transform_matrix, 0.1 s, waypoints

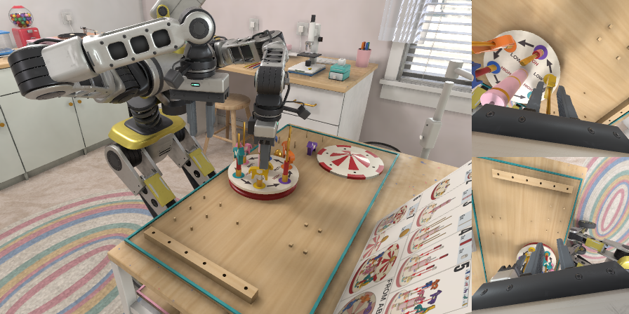R 385 -270 240, 0 0 -100, -93 -38 0, 26. L 462 -120 117, -1 0 -100, 38 -93 -1, 27. Base. Camera 793 -739 527, -49 72 -50, 83 56 0
right matrix: 0.379 -0.925 -0.002 0.385 -0.925 -0.379 -0.004 -0.270 0.003 0.004 -1.000 0.240; gripper: 0.026
left matrix: 0.925 0.380 -0.006 0.462 0.380 -0.925 0.004 -0.120 -0.004 -0.006 -1.000 0.117; gripper: 0.027
base: 0.000 0.000 0.000

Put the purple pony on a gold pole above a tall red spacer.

right matrix: 0.379 -0.925 -0.002 0.385 -0.925 -0.379 -0.004 -0.269 0.003 0.003 -1.000 0.241
left matrix: 0.925 0.379 0.000 0.463 0.379 -0.925 -0.002 -0.115 -0.001 0.002 -1.000 0.185
